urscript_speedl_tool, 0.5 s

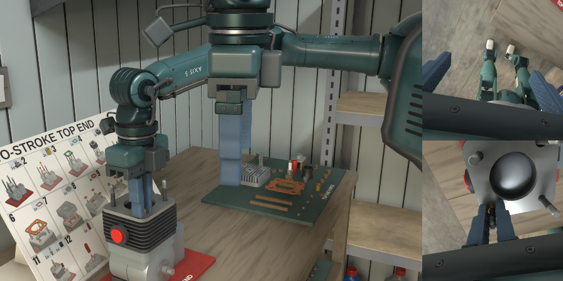R -120 332 692, 1 100 0, 50 0 86, 11. L 28 157 465, 0 100 0, 17 0 99, 110. Base. Camera 516, 0 29 96, 100 0 0

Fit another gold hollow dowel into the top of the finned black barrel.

speedl(in_tool([0.000, 0.000, 0.000, 0.00, 0.00, 0.00]), a=5) # right
rq_move(195) # right
speedl(in_tool([0.000, 0.000, 0.000, 0.00, 0.00, 0.00]), a=5) # left
rq_move(0) # left
set_base([0.000, 0.000, 0.000])
